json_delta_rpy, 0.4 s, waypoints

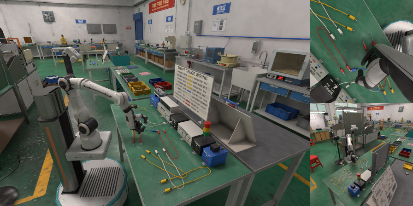R 515 -58 914, 74 46 -49, -33 -40 -86, 7, tips 25 46 153, 25 88 155, 9 62 103, -14 57 92, -30 56 83. Base. Camera 540 -1045 1554, 4 91 -42, 100 -4 0

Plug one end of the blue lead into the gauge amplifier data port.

{"arm": {"position": {"x": -14.4, "y": 32.8, "z": -2.0}, "rotation": {"roll": -17.6, "pitch": 18.9, "yaw": 8.1}, "thumb": {"thumb_x": -0.2, "thumb_y": -0.9, "thumb_z": 1.1}, "index": {"index_x": -0.3, "index_y": 0.6, "index_z": 0.9}, "middle": {"middle_x": 0.1, "middle_y": -0.2, "middle_z": 2.1}, "ring": {"ring_x": 0.0, "ring_y": 0.0, "ring_z": 2.0}, "little": {"little_x": 0.0, "little_y": -0.3, "little_z": 2.0}}, "base": {"forward": 0.0, "left": -0.1, "turn_left": 0.0}}
